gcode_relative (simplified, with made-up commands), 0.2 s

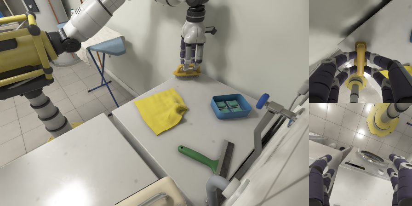R 568 -162 964, 0 0 -100, -48 88 0, 202, tips 30 -117 235, 29 116 235, -29 116 235, -29 -116 235. L 628 869 938, 0 0 -100, 87 -50 0, 19, tips 29 23 233, 29 -21 234, -29 -21 233, -29 23 234. Camera 1188 292 1396, -62 37 -69, 54 84 -4

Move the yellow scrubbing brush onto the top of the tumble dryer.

T2 G91 G1 X2.4 Y-11.2 Z25.1 A0.0 B-0.1 C-0.5 S4.1
